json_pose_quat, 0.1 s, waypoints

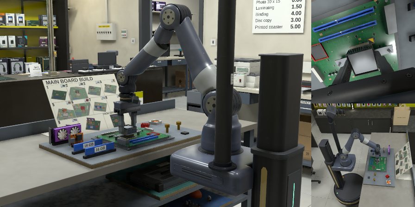R 494 76 74, 0 0 -100, 0 100 0, 55. Base. Camera -766 1138 469, 71 -69 -17, -70 -72 0
{"arm": {"position": [0.494, 0.076, 0.074], "rotation": [0.000, 0.000, -1.000, 0.000], "gripper": 0.055}, "base": [0.000, 0.000, 0.000]}

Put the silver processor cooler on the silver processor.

{"arm": {"rotation": [0.000, 0.000, -1.000, 0.001], "gripper": 0.065}}
